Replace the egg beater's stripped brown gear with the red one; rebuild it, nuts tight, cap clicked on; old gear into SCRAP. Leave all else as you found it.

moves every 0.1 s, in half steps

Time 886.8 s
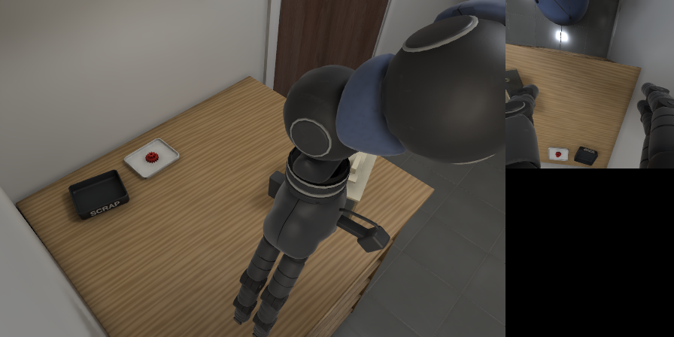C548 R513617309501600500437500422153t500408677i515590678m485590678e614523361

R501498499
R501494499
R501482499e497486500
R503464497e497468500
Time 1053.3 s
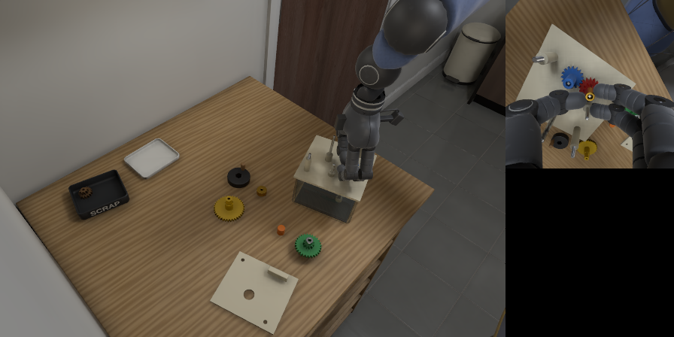C548 R553658391501600500508500400007t500483659i515515660m485512659e639537448

Rt500492500i500508500m500509501
Rt500495500i500506500
hold
Rm500503500
hold
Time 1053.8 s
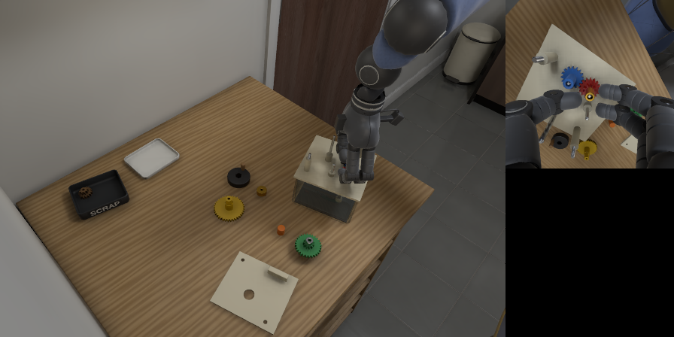C548 R553658391501600500508500400021t500477659i515521661m485520660e639537448

hold
hold
R500494497
R500484497
R500478497
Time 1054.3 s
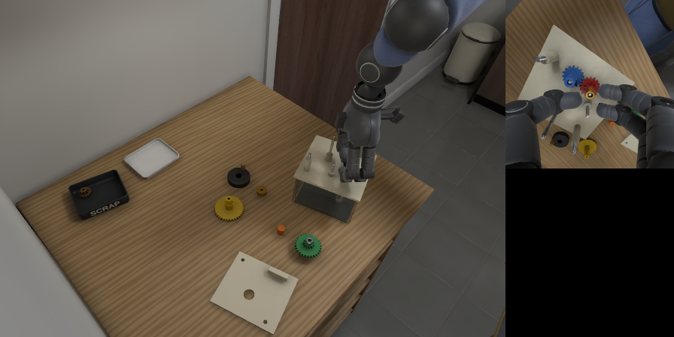C548 R553656391501600500508500400021t500477659i515521661m485521660e639536447

R502476496
R500480497e511490498
R500488497
hold
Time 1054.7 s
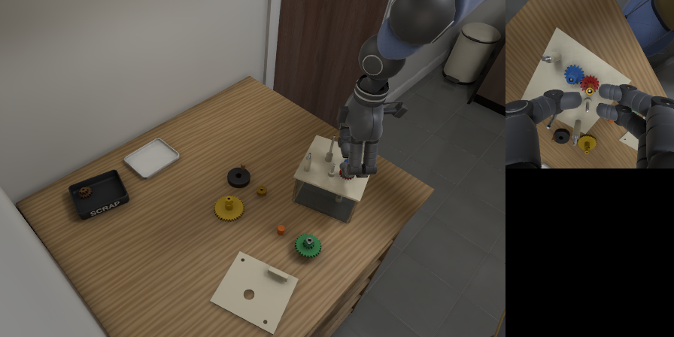C548 R553653391501600500508500400021t500477659i515521661m485521660e641534446

hold
hold
Rt500498502i500502502m500502502
Rt500489510i500515511m500515512
Rt500464520i500540520m500540521
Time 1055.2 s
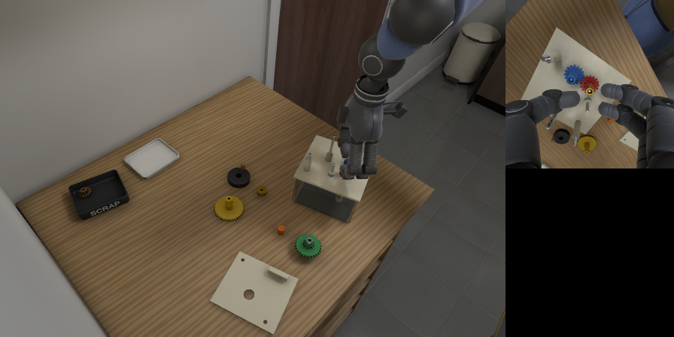C548 R553653391501600500508500400035t500471665i515529667m485528667e641534446

Rt500445518i500553517m500554517
Rt500445508i500549507m500549507
Rt500468499
Rt500482496i500517497m500517497
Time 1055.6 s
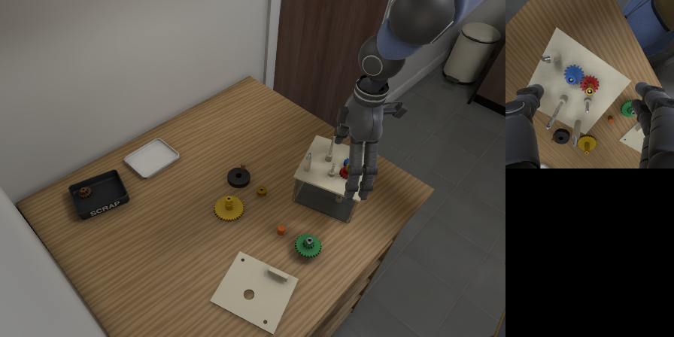C548 R553653391501600500508500400143t500415679i515581680m485581680e641534446

Ri500509498m500510498
hold
hold
R500484497t500508500i500493500m500492500
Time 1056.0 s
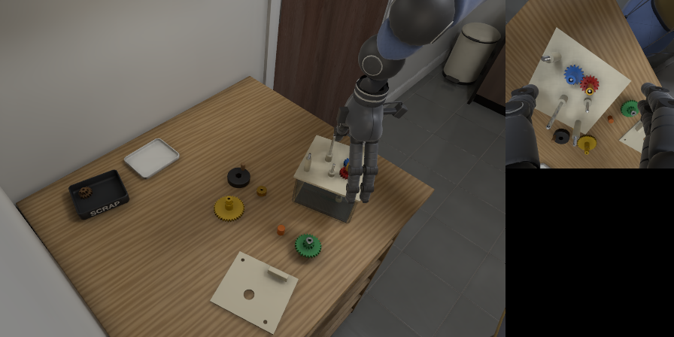C548 R553653391501600500508500400153t500408677i515590678m485591678e641534446

R500468497t500512500i500488500m500488500
R500450497t500511500m500489500
R499440496t500509499i500490499m500490499
R496446490500504500500t500507499i500490499m500489499e515476486
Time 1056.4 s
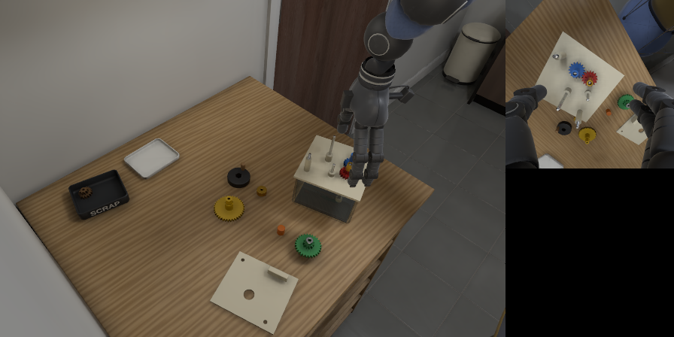C548 R553642391500600500507500400130t500422677i515575678m485575678e644530444

R491466478500512500500t500507500i500489500m500489500e498480486
R474482455500526500500t500506500i500488500m500488500e465486483
R461490432500542500500t500507500i500488500m500488500e437488480
R452498419500558500500t500507500i500488500m500488500e420492476
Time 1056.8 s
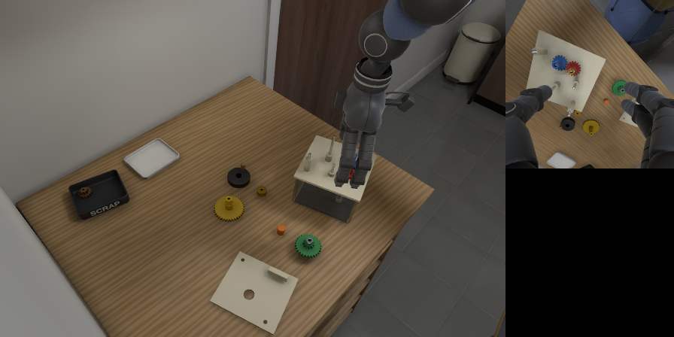C548 R546639381500600500483500402108t500431677i515561678m485561678e637525440

R449506414500568500500t500508500i500488500m500488500e413500478
R450518415499572501500t500508500i500488500m500488500e410510477
R454532419499572501500t500509500i500488500m500488500e411520482
R462552431499570501500t500509500i500489500m500489500e415534489
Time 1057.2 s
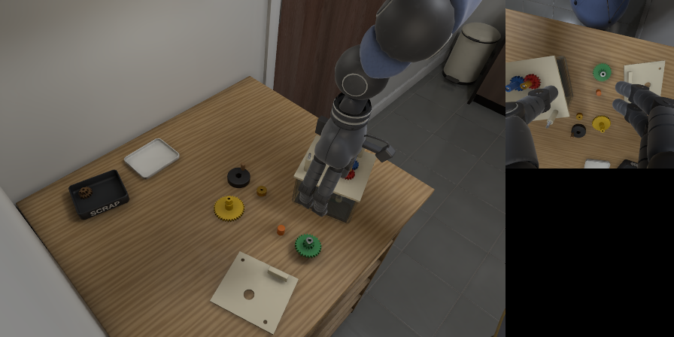C548 R536645363501600500434501425084t500440677i515547678m485547678e616525433

R470568448499562501500t500510500i500495500m500495500e425546499
R483576467499548501500t500510500i500496500m500496500e442552508
R493572484499530501500t500511500e461552514
R500568494499516501500t500502500i500497500m500497500e474550519
